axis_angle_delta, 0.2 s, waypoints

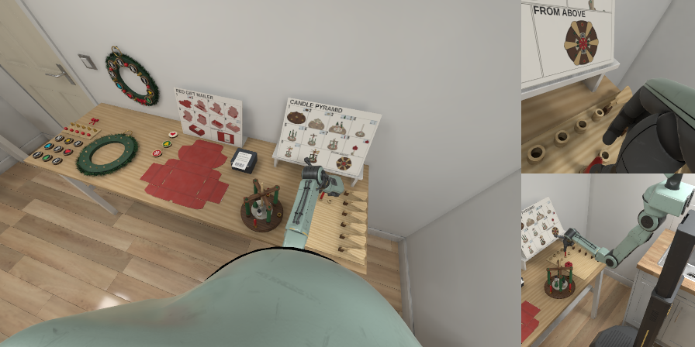R 692 -116 99, 16 7 -99, 41 -91 0, 16, tips 20 31 148, 21 80 150, 8 53 90, -13 49 80. Base. Camera 101 22 936, 57 18 -80, 30 -95 0

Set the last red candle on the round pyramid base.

position: -0.1 0.0 -2.0; rotation: -0.07 -0.87 -0.48 0.1; gripper: 1.1; thumb: 0.0 0.5 0.0; index: 0.0 -0.4 0.0; middle: 0.0 0.0 0.0; ring: 0.0 0.0 0.0
